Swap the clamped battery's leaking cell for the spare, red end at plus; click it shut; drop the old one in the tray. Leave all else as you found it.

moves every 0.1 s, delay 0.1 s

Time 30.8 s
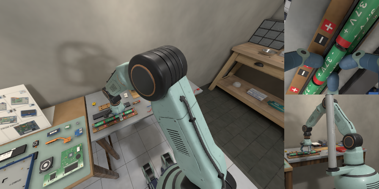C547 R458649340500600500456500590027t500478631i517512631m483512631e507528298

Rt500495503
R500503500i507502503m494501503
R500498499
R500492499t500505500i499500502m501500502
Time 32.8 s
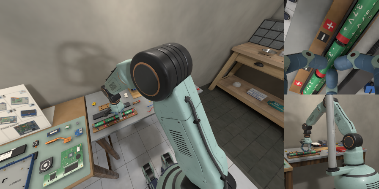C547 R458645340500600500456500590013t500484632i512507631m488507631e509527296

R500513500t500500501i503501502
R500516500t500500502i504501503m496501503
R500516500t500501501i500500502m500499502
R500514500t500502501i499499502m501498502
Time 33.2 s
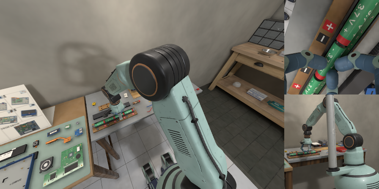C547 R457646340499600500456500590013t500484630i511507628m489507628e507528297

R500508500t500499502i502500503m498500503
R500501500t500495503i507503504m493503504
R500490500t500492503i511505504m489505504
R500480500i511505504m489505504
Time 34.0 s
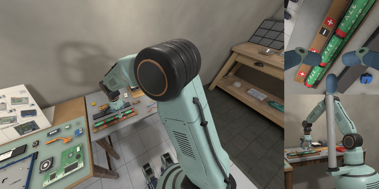C547 R458638340500600500456500590034t500475633i522512632m478512633e511524294

hold
R500500500
hold
Rt500494506i506503506m494503505
Rt500478513i521512515m479512514
Rt500458515i533519515m467519515
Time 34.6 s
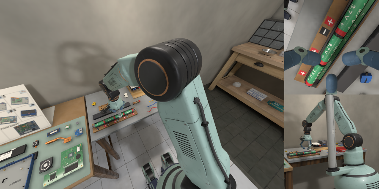C547 R458637340500600500456500590038t500473634i523513634m477513634e511524294

Rt500457508i537522508m463522508
Rt500467500i530517500m470517500
Rt500483497m483510497
Ri507504498
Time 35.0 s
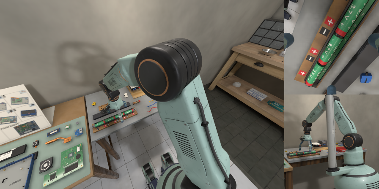C547 R458637340500600500456500590132t500425648i564537649m436537649e511524294

hold
Rt500503500i498499499m502499499
R497500502t500516500i490494500m510494500
R494500505t500514500i490495500m510494500
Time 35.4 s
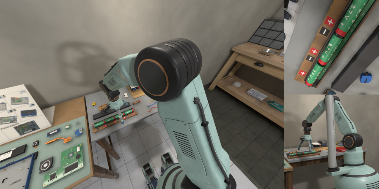C547 R458637340500600500456500590142t500419647i570540647m430540647e511524294

R492500506t500510500i491495500m510494500
R492501507t500505500i491495500m510495500
R492500507i491495500m510494500
R492500507t500504500i491495500m510494500
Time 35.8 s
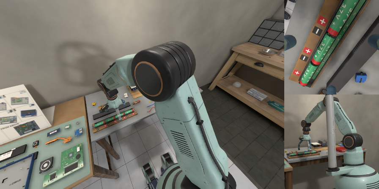C547 R454637342500600499456500590115t500435647i557533647m444533647e509526295

R492500506t500506500i491495500m510494500
R492500507t500507500i491495500m510494500
R492500507t500508500i491495500m504498500
R492500507500499500500t500508500i497498500m504498500
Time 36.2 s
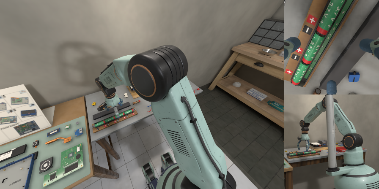C547 R451637345500600499456501590093t500441647i546527647m456525647e507528297

R492500506t500508500i496498500
R492501506t500498500i499499500m501499500
R492500506t500502500i491495499m508496499
R492500507t500501500i499499500m501499500
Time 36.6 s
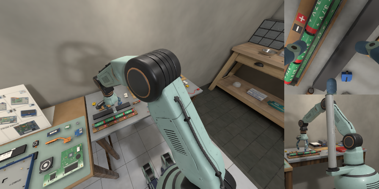C547 R447637348500600499455501589081t500449647i541524647m459524647e504531299

R492500507t500508499i493496499m507496499
R492500507t500500499i502501500m498501500
R492500506t500503500i503502500m497502500
R492500506t500501500
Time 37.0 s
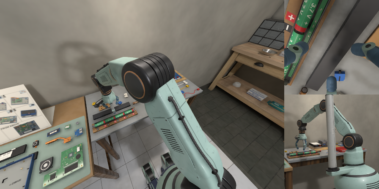C547 R444637351500600499455501589071t500453646i536521647m464521646e502534301

R492500507
R492500507
R495501504
R498500501
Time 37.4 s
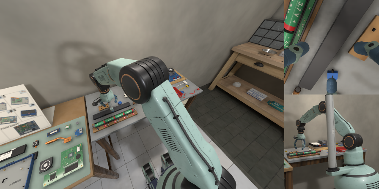C547 R440637354500600499455501589076t500454646i540523647m460523646e500537303

hold
hold
R500506500501499500500t500504500i497498500m503498500
R500512501t500505500i496497500m504497500
R500515501t500505500i496497500
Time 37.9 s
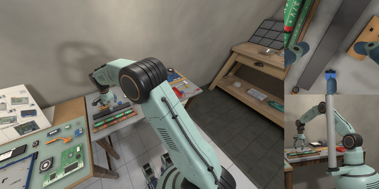C547 R440638354500600500454500589075t500455646i539523647m461523646e499538303

R500516501t500501500i499500500m501500500
R500515500t500504499i495497499m505497499
R500513500t500502500i497499500m503499500
R500511500t500503500i496498499m504498500
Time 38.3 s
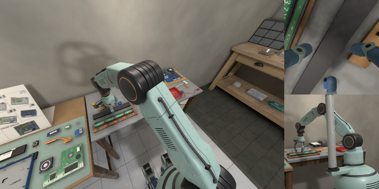C547 R440645354500600500454500589066t500459646i536520647m464521646e498541304

R500510500t500499500i500500501m500500501
R500506500t500500501i501500500
hold
hold
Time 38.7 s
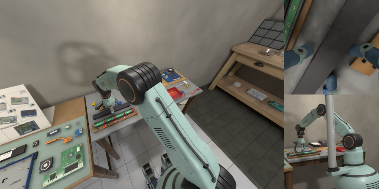C547 R440649354500600500454500589062t500461646i533519647m466519647e497542305

Rt500506500i496498500m505497500
hold
Rt500506499i496498500m505497499
Rt500505500i496498500m505497500
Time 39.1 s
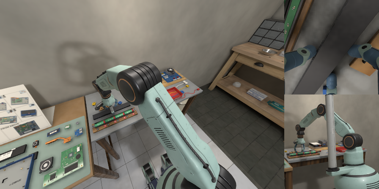C547 R440649354500600500454500589054t500466647i531518646m470517647e497542305

Rt500501500i496498500
Rt500502499i498499499m502499499
Rt500505498i496497498m505497498
Rt500506498m504497498
Rt500506498i497496499m504496498
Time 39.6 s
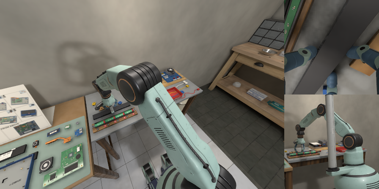C547 R440649354500600500454500589049t500467647i528517646m473517646e497542305

Rm503496499
Rt500505499
Rm502495499
hold
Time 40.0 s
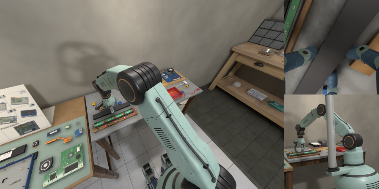C547 R440649354500600500454500589047t500468646i527516646m474516646e497542305

R500496500
R500488500
R501480500
R501476499
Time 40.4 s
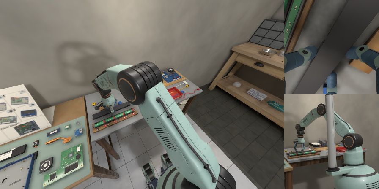C547 R440647354500600500454500589047t500467647i527516646m474515646e497541305

R503476494
R507478487i499496499m502496499
R513485478
R518493470
